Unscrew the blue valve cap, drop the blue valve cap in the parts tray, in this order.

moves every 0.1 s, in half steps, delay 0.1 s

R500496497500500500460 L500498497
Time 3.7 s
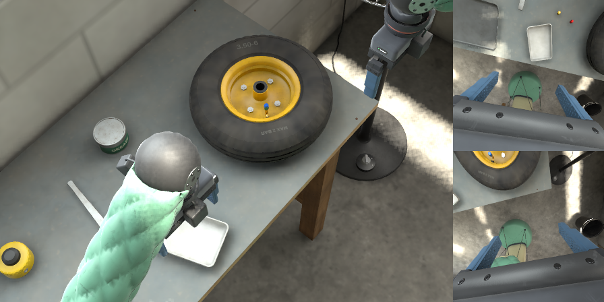C561 R560718405500600500567500574110e687668401 L471729340500600500567500574110e419729240

R493498499500514500460
R482502502500538500460
R468506509500562500460
R457510512500582500460
R453514514500592500470
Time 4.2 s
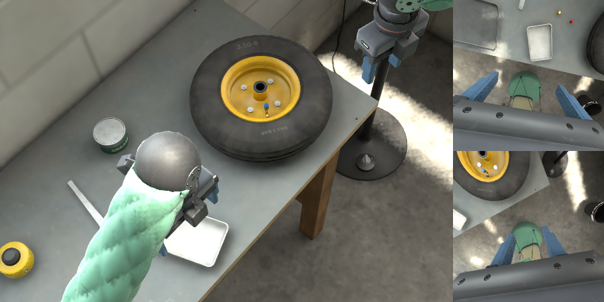C561 R555719407500600500587500549041e683663398 L471729340500600500567500574110e419729240

R453516514503598500500e435468498
R454518515501598501500e440498525 L501496496
R456522517501596501500e444514539
R457522515500596500500e444518541
R457524512500598500500e443518540
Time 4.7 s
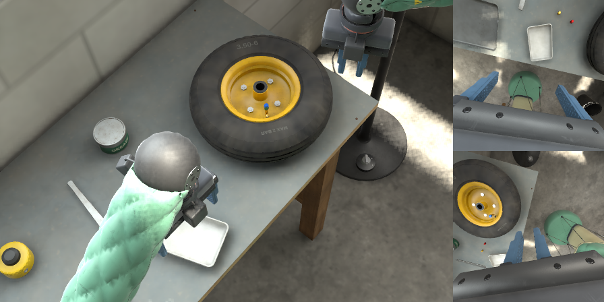C561 R543725412501600501594500465021e670656398 L471729340500600500567500574110e419729240

R457526512501598501500e444512530
R458526511501598501500e443510527
R458526511501596501500e447518533
R460528512500594500500e445522534
R461532514500596500500e444520530
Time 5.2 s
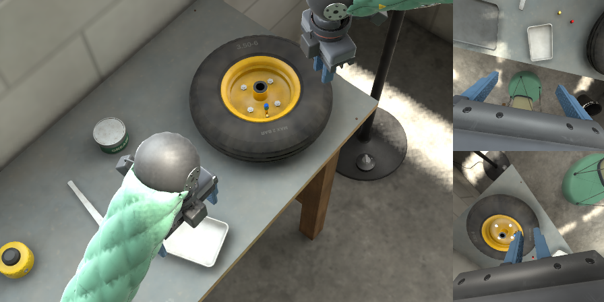C561 R532732415500600500533500405021e658660406 L471729340500600500567500574110e419729240

R462532512501598501500e445520529
R462532509501598501500e447526533
R464532511501596501500e448530534
R464534511500598500500e446530530
R465536509500596500500e448530528
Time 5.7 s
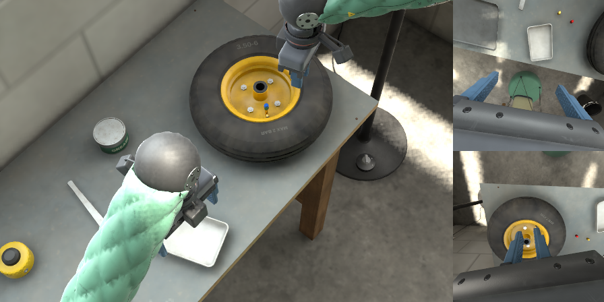C561 R523741419500600500455500411021e648666413 L471729340500600500567500574110e419729240

R466536508500594500500e449530527
R468536509501596501500e450528525
R471538509501596501500e453532525
R472540507500598500500e450524520
R474544509500596500500e453528520
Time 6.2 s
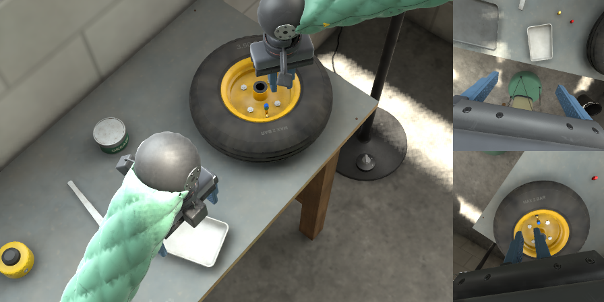C561 R513753422500600500401500486021e639672418 L471729340500600500567500574110e419729240

R475544507501596501500e452516511
R480542504500588500500e457524515
R486536501500578500500e464524516
R494530500500562500500e472518510
R499522499500546500500e475504501
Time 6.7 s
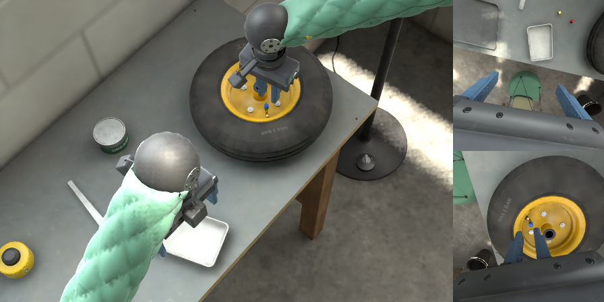C561 R508764424500600500420500560021e631677422 L471729340500600500567500574110e419729240

R500512497500528500500e476500500
Re480502501
hold
hold
hold
hold
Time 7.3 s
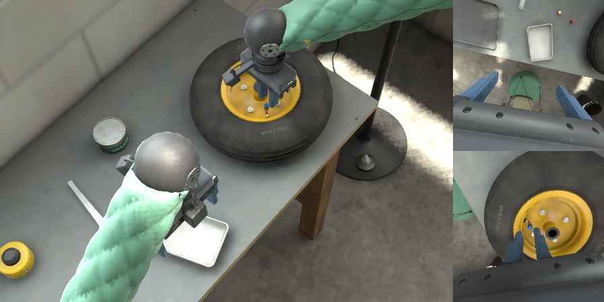C561 R507767424500600500431500572021e630676421 L471729340500600500567500574110e419729240

hold
R501494496
hold
R501494496
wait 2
R497504500
R495514503
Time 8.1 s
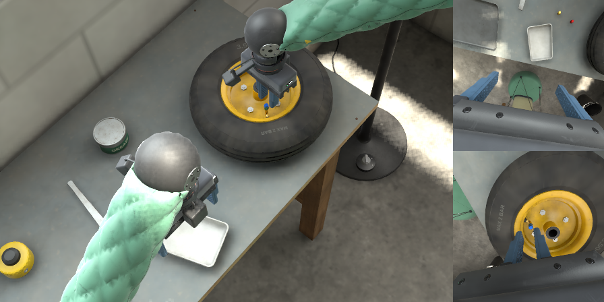C561 R507766424500600500431500572021e630676421 L471729340500600500567500574110e419729240

R496520502
R499520499
R500520497e479518511
R501518499e482518511
R501514499e481516510
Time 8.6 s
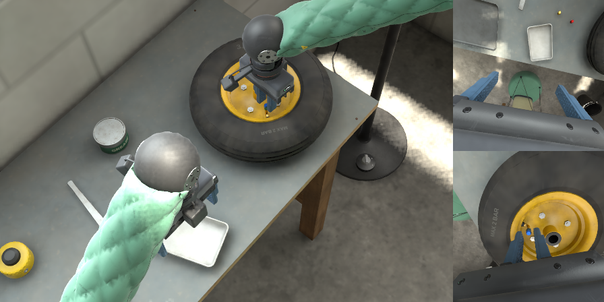C561 R506772425500600500431500572021e628678422 L471729340500600500567500574110e419729240

R501510499e481512507
Re482510505
hold
R500496497
hold
R500498497500500500479
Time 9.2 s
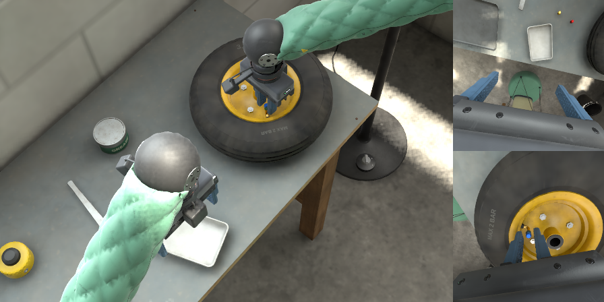C561 R506774425500600500431500572021e627679423 L471729340500600500567500574110e419729240

hold
hold
hold
R501496499503492500500
R501496499501454501500
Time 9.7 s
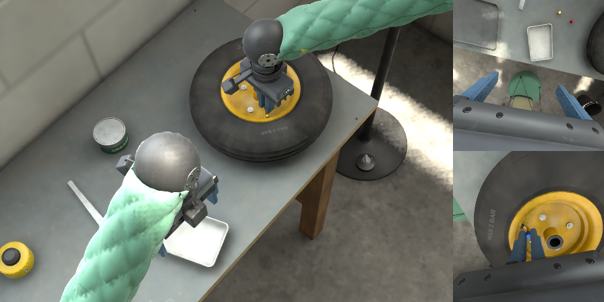C561 R506774425500600500431500572009e627679423 L471729340500600500567500574110e419729240

R501496499500412500500e494542524
R501496499500390500500
R501496499500386500500e496548526
R503496497500386500500
R503496497500386500500e494544522
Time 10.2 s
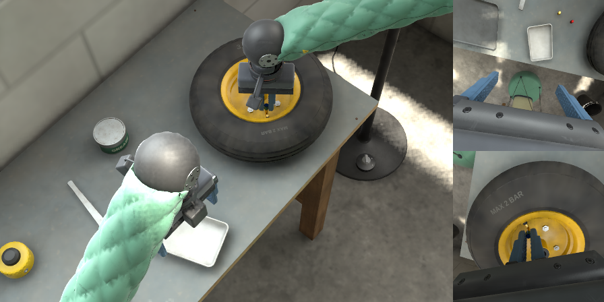C561 R506774425500600500400500497009e629686427 L471729340500600500567500574110e419729240

R503496497500384500500
R503496497500384500500e493542520
R503496497500386500500
R503496497500384500500e490540518
R503496497500386500500
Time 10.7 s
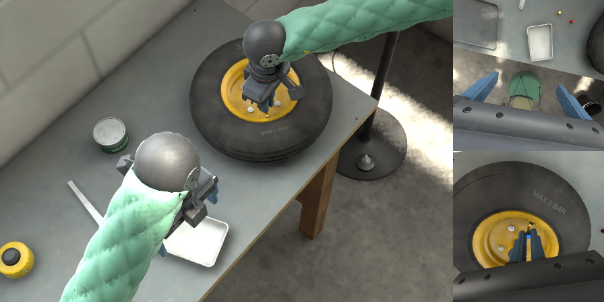C561 R506774425500600500453500412009e631695431 L471729340500600500567500574110e419728240

R503496497499386499500e488534513
R503496497499386499500
R503496500500384500500e487532512
R503496500500384500500e489532512
R503496500500386500500
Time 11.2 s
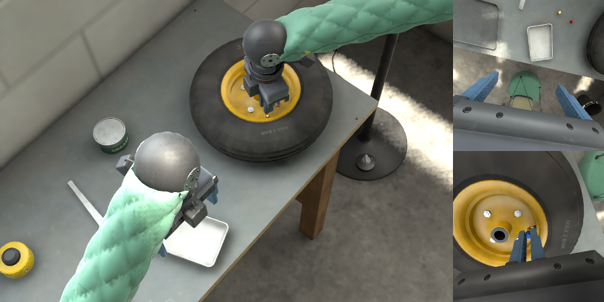C561 R506774425500600500552500415009e632702434 L471729340500600500567500574110e419729240

R501496499501386499500e486526509 L501498499
R501496499503384500500
R501496499500384500500e489526509
R503496500500388500500e489530509
R503496500500390500500
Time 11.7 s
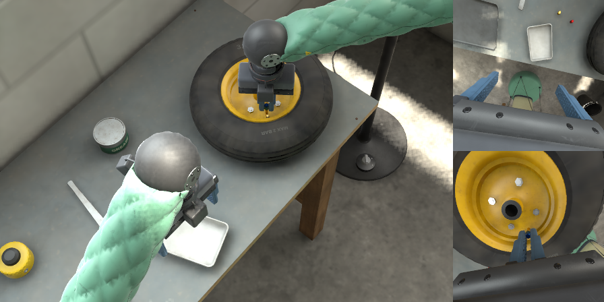C561 R506774425500600500600500501009e632708436 L471729340500600500567500574110e419729240

R501496499500392500500
R500496500500394500500e483492498
R500496500500396500500
R500496500501394501500e486510504
R500496500501388501500
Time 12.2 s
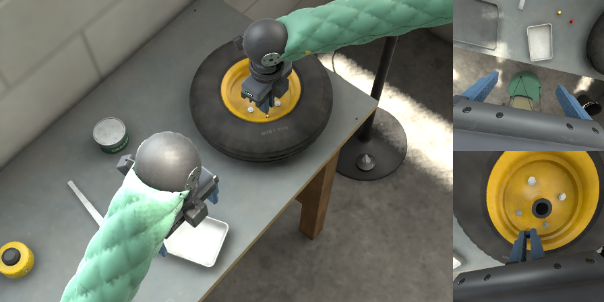C561 R507774425500600499556501583009e632709437 L471729340500600500567500574110e419728240

R501496499501414501500e488518505
R501496499503460500500
hold
hold
R501496499500502500510
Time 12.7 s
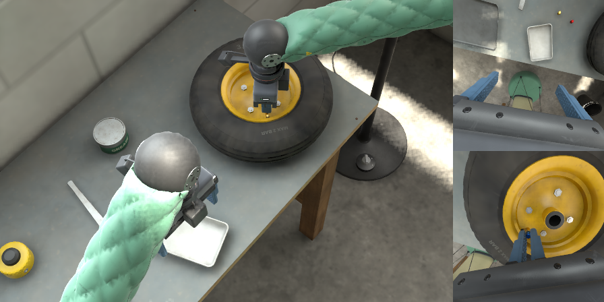C561 R507774425500600500510500600009e633711437 L471729340500600500567500574110e419729240

hold
hold
R500496497
hold
R498496496500528500500
R500496497500574500500e486494498
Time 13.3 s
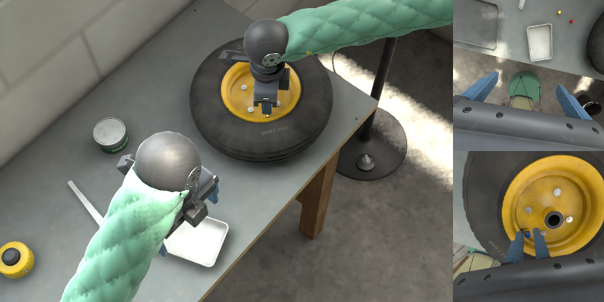C561 R507774425500600500510500599019e633711437 L471729340500600500567500574110e419729240

R500496497500604500500
R500498497500614500500e484488497
R500496497500616500500e484488497
R501496499500614500500
R501496499500614500500e484484494
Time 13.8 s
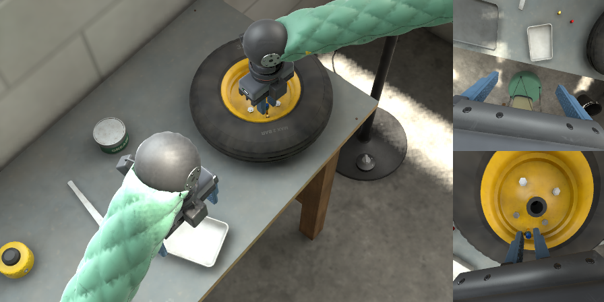C561 R506774425500600500582500557019e632707436 L471729340500600500567500574110e419728240

R500496497500614500500
R500498497500616500500e484486494
R500496497500616500500
R501496496500614500500e483482492
R501496496501614499500e483480492
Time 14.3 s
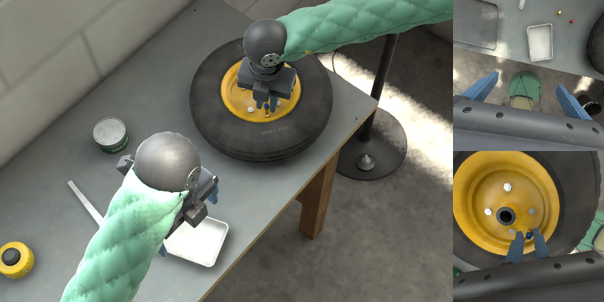C561 R506774425500600500591500458019e632701434 L471729340500600500567500574110e419729240

R500496497501614499500
R501496499500616500500e481478491
R500496497500614500500
R500498497500616500500e480478490
R500496497501616499500
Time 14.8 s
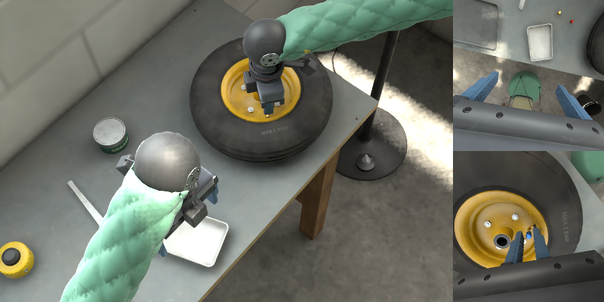C561 R507774425500600500510500401019e631693431 L471729340500600500567500574110e419728240

R501496499500614500500e479476487
R501494499501614501500e481474486
R501498499500616500500
R500496497501616499500e473468482
R500496497501616499500
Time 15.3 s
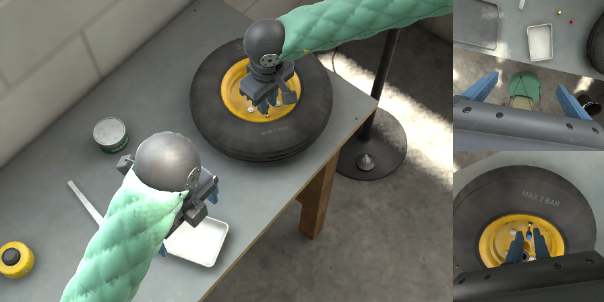C561 R507774425500600500419500441019e629685426 L471729340500600500567500574110e419729240

R500496497500616500500e470468479
R500496497500612500500
R501498499500586500500e472476483
R501496499501540499500
hold
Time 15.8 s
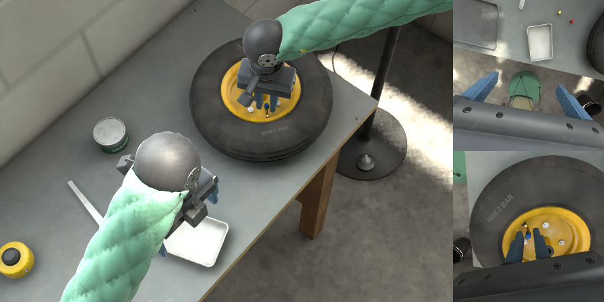C561 R506774425500600500406500533019e626674420 L471729340500600500567500574110e419729240

R500496497500500500500
R501496496500500500481
hold
hold
R501496499
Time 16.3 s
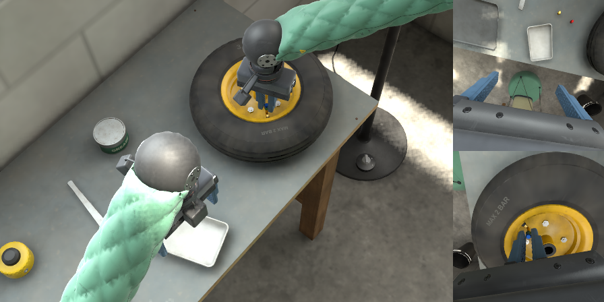C561 R506774425500600500407500538010e625674419 L471729340500600500567500574110e419729240

hold
R501498499500470500500e499548531
R501496499500426500500e507572546
R501496499499396501500
R501496499499386501500e499552528
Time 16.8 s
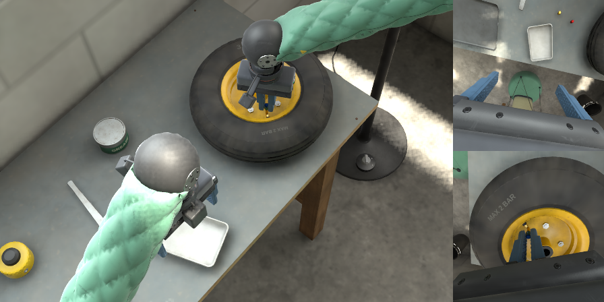C561 R506774425501600500401501515009e628680424 L471729340500600500567500574110e419729240

R501496499501386501500
R501496499501390501500
R501496499500392500500
R501496499500392500500
R501496499500388500500e488534516
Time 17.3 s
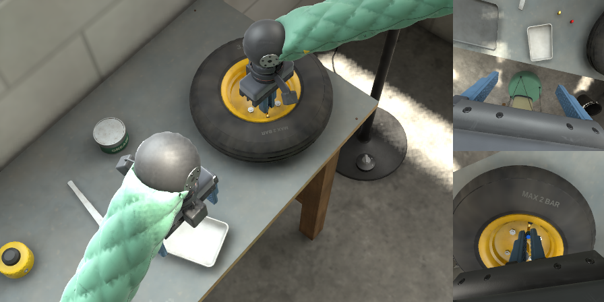C561 R506774425500600500434500425009e630689429 L471729340500600500567500574110e419729240

R501496499500386500500
R501496499500384500500e490540518
R501496499500384500500
R501496499500386500500e491538516
R501496499500384500500
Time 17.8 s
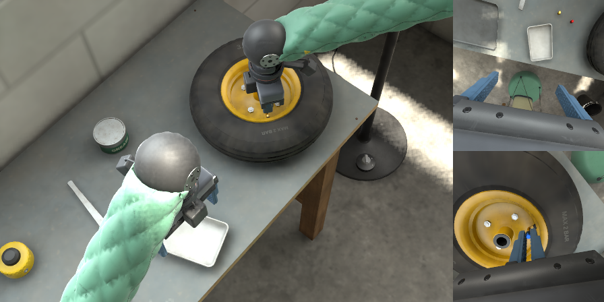C561 R506774425500600500530500405009e631696432 L471729340500600500567500574110e419729240

R501496499500386500500e488532513
R501496499500388500500
R501496499500388500500e487534512
R501496499500384500500
R501496499500386500500e486528509
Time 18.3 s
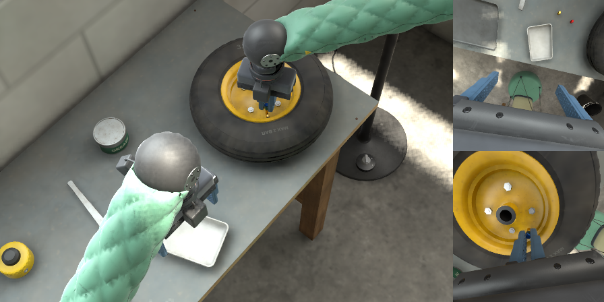C561 R506774425500600500598500478009e632703435 L471729340500600500567500574110e419729240

R501496499500384500500
R501496499500386500500e486528509
R501496499500386500500
R501496499500386500500e485526508
R501496499500386500500
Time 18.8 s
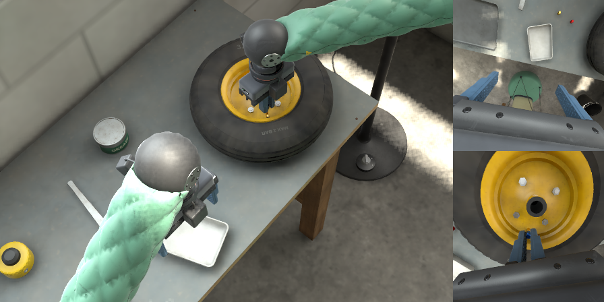C561 R506774425500600500569500572009e633709437 L471729340500600500567500574110e419729240

R501496499500408500500e485520505
R501496499501450499500
hold
hold
hold
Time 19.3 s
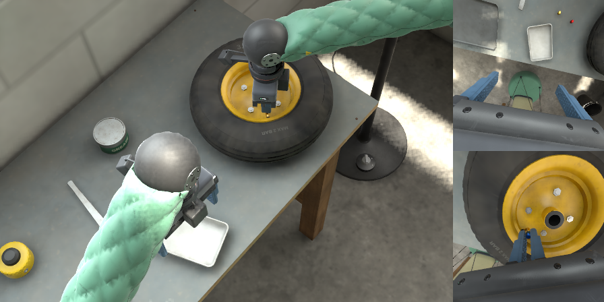C561 R506774425500600500512500599009e633712438 L471729340500600500567500574110e419729240

R501496499500500500510
hold
hold
hold
R500496497501522499500
R498496496501566499500e484496499
